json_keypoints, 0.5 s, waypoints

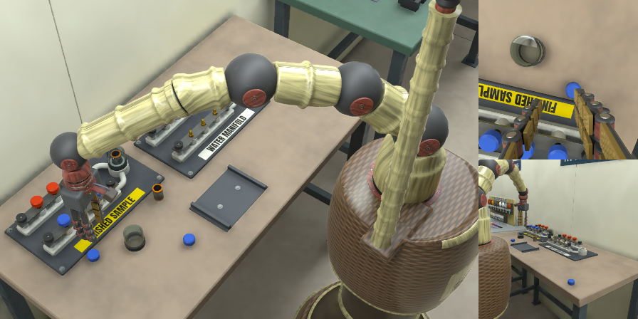R 532 604 985, 0 -1 -100, -37 93 -1, 45. Base. Camera -358 1042 2297, 44 -48 -76, -74 -67 0
{"arm": {"points": [531.9, 605.2, 1105.4, 544.3, 573.8, 985.8, 520.1, 633.9, 985.0]}, "base": [0.0, 0.0, 0.000]}

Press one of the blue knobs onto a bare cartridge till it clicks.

{"arm": {"points": [521.5, 633.2, 1083.9, 531.8, 602.2, 963.9, 509.9, 663.3, 963.8]}, "base": [-0.1, 0.0, 0.000]}
